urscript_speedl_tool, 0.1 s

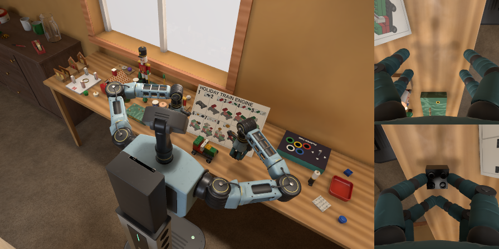R 291 1046 776, 1 100 0, 71 0 71, 24, tips 19 -19 130, 19 21 131, -19 4 125, -19 -6 126. L -34 1041 1001, 0 100 1, -56 0 -83, 78, tips 18 47 131, 19 -47 131, -19 -47 131, -19 46 131. Base. Camera 1163, 2 73 69, 100 -3 0

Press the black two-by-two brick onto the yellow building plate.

speedl(in_tool([0.262, -0.026, -0.028, 0.07, 0.02, -0.49]), a=5) # right
rq_move(233) # right
set_thumb([0.000, 0.000, 0.000]) # right
set_index([0.000, 0.000, 0.000]) # right
set_middle([0.000, 0.000, 0.000]) # right
set_ring([0.000, 0.000, 0.000]) # right
speedl(in_tool([0.000, 0.000, 0.000, 0.00, 0.00, 0.00]), a=5) # left
rq_move(78) # left
set_thumb([0.000, 0.000, 0.000]) # left
set_index([0.000, 0.000, 0.000]) # left
set_middle([0.000, 0.000, 0.000]) # left
set_ring([0.000, 0.000, 0.000]) # left
set_base([0.000, 0.000, 0.00])
